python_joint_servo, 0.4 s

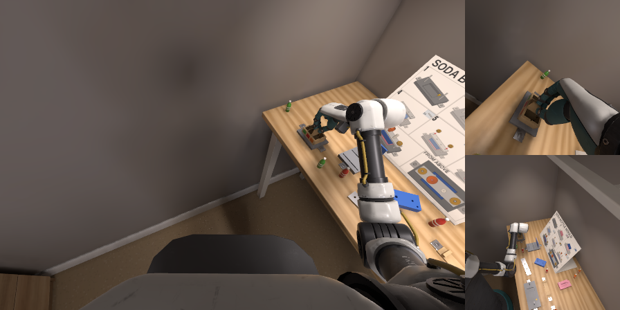R joints 20 26 98 43 -76 -21, 541 -311 64, 11 6 -99, 89 44 12, 0, tips 15 41 124, 23 54 125, 7 53 125, -10 43 56, -22 42 51. Torso joints 425. Base. Camera 64 -4 615, 55 1 -84, 1 -100 0
arm.servo_j([0.348, 0.451, 1.716, 0.757, -1.327, -0.358])
arm.gripper.move(0.000)
arm.move_thumb(0.015, 0.041, 0.124)
arm.move_index(0.023, 0.054, 0.125)
arm.move_middle(0.007, 0.053, 0.125)
arm.move_ring(-0.010, 0.043, 0.056)
arm.move_little(-0.022, 0.042, 0.051)
torso.move(0.425)
base.move(0.000, 0.000, 0.000)

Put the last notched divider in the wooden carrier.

arm.servo_j([0.329, 0.437, 1.681, 0.750, -1.284, -0.391])
arm.gripper.move(0.001)
arm.move_thumb(0.015, 0.053, 0.119)
arm.move_index(0.022, 0.048, 0.123)
arm.move_middle(0.006, 0.047, 0.122)
arm.move_ring(-0.011, 0.043, 0.055)
arm.move_little(-0.021, 0.041, 0.052)
